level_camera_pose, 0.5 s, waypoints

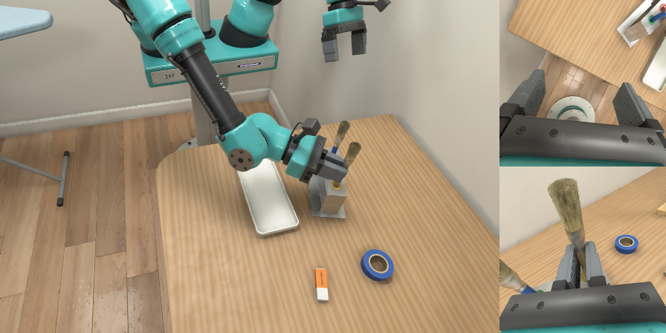R 211 475 375, 92 12 -37, -38 0 -93, 12. L 269 402 707, 23 84 -49, -83 -9 -55, 94. Camera 1390, 4 78 62, 100 -5 0
R553619344592512463462500407012 L567600427523584451417491445094

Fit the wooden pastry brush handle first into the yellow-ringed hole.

R553625344592513463462500407000
